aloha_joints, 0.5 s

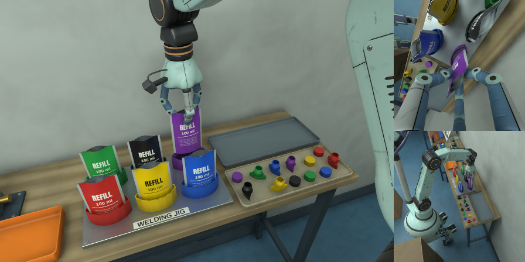R joints 2 12 93 0 65 19, 467 -18 174, -1 0 -100, 93 -36 -1, 23, tips 0 -20 147, 17 9 146, -17 10 145. Torso joints 166. Camera 33 278 523, 63 -48 -61, -63 -78 -4
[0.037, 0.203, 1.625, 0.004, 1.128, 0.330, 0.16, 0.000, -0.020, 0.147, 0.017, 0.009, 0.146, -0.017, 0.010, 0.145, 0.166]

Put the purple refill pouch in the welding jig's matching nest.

[0.049, 0.231, 1.607, 0.027, 1.145, 0.326, 0.05, 0.000, -0.013, 0.144, 0.013, 0.004, 0.143, -0.016, 0.007, 0.144, 0.166]
